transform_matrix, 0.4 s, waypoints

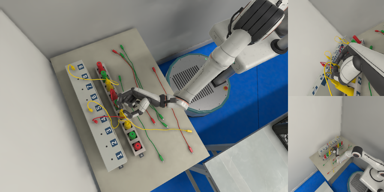R 825 101 147, 97 20 -14, 21 -98 0, 0, tips 25 52 154, 26 80 156, 9 64 89, -15 60 79, -31 59 72. Base. Camera 849 273 891, -20 -25 -95, -89 45 7
matrix: 0.138 0.206 0.969 0.825 0.030 -0.979 0.204 0.101 0.990 0.001 -0.141 0.147; gripper: 0.000; thumb: 0.025 0.052 0.154; index: 0.026 0.080 0.156; middle: 0.009 0.064 0.089; ring: -0.015 0.060 0.079; little: -0.031 0.059 0.072
base: 0.000 0.000 0.000

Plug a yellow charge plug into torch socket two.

matrix: 0.101 0.215 0.971 0.824 0.011 -0.977 0.215 0.100 0.995 -0.011 -0.101 0.137; thumb: 0.028 0.074 0.142; index: 0.031 0.059 0.143; ring: -0.015 0.061 0.079
